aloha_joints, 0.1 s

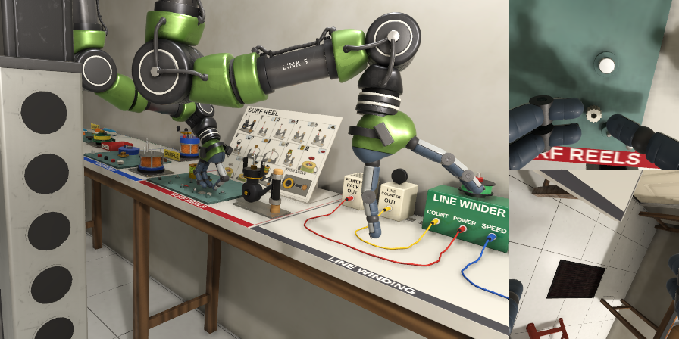R joints 61 -12 118 -8 -111 -2, 235 -555 185, 19 -55 -82, 46 -68 56, 126, tips 0 -75 146, 12 74 147, -12 74 147. L joints -3 -3 82 41 -80 85, 430 134 20, 0 0 -100, 0 -100 0, 19, tips 0 19 129, 12 -17 131, -12 -17 130. Torso joints 789. Base. Camera -327 -747 338, 72 67 -21, 69 -72 7
[-0.045, -0.046, 1.423, 0.714, -1.393, 1.477, 0.15, 0.000, 0.019, 0.129, 0.012, -0.017, 0.131, -0.012, -0.017, 0.130, 1.062, -0.212, 2.066, -0.134, -1.945, -0.038, 1.00, 0.000, -0.075, 0.146, 0.012, 0.074, 0.147, -0.012, 0.074, 0.147, 0.789, 0.000, 0.000, 0.000]

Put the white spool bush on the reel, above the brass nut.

[-0.044, -0.035, 1.375, 0.718, -1.366, 1.452, 0.15, 0.000, 0.018, 0.130, 0.012, -0.017, 0.131, -0.012, -0.018, 0.131, 1.061, -0.212, 2.066, -0.134, -1.945, -0.037, 1.00, 0.000, -0.075, 0.146, 0.012, 0.074, 0.147, -0.012, 0.074, 0.147, 0.789, 0.000, 0.000, 0.000]
